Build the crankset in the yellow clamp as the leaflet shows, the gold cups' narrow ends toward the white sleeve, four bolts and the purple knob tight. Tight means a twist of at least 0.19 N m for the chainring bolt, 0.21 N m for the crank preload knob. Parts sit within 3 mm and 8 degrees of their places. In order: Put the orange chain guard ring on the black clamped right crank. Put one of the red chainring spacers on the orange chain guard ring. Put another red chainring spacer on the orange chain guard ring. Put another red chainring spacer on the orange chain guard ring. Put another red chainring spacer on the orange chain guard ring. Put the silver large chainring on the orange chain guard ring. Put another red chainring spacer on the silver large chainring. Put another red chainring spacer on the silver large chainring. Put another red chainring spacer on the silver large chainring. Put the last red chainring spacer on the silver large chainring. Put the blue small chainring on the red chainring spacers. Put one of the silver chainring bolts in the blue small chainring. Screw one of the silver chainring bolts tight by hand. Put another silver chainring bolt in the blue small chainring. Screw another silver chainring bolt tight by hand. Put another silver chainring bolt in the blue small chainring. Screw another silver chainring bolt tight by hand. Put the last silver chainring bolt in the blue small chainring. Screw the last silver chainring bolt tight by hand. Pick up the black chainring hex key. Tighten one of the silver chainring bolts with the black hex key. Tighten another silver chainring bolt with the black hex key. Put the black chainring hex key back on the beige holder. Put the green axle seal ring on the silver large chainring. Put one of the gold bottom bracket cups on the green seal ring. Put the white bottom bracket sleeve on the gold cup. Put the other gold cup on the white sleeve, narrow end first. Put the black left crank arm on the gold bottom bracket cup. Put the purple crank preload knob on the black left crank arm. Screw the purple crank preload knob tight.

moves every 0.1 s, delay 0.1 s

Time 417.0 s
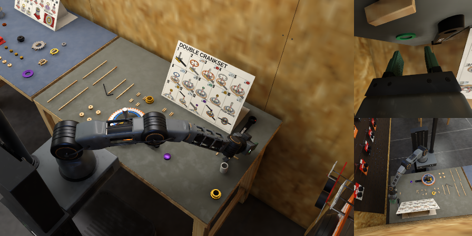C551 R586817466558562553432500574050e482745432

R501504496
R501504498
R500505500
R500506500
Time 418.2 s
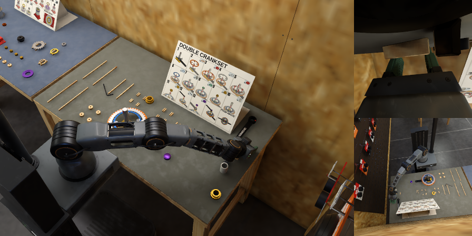C551 R587822465558561553432500574050e483751431

R500500500
hold
hold
hold
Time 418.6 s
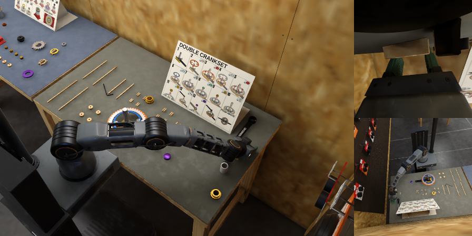C551 R586822465558562553432500574050e483751431

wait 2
R500500500500500500460
R500500500500500500460
R500500500500500500460
R501500500500500500460
R501500500500500500461
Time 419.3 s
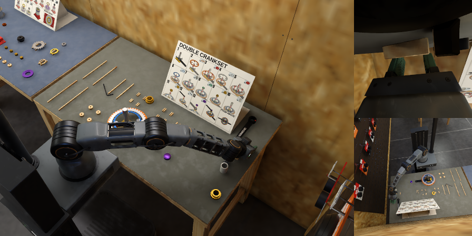C551 R586822465558562553432500574036e483751431

R500501500
hold
hold
R499492500
